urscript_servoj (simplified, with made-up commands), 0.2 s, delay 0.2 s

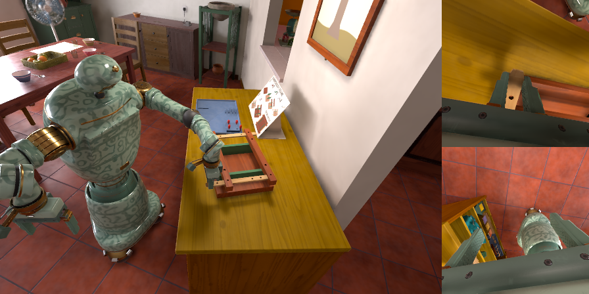R joints 155 88 -112 120 -133 146 -144, 387 -425 230, 0 0 -100, -86 -51 0, 110. L joints 97 3 -65 54 116 -131 -45, 642 40 117, 0 0 -100, -65 76 0, 23. Torso joints 185. Base. Camera 937 -518 851, -32 70 -64, 88 47 6
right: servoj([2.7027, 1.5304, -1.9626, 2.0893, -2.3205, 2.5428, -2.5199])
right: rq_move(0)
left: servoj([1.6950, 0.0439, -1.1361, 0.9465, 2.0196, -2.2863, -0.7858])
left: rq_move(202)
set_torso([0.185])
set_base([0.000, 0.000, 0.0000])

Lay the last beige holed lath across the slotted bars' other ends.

left: servoj([1.7216, 0.0062, -1.0911, 0.7427, 1.9216, -2.2372, -0.9830])
left: rq_move(255)
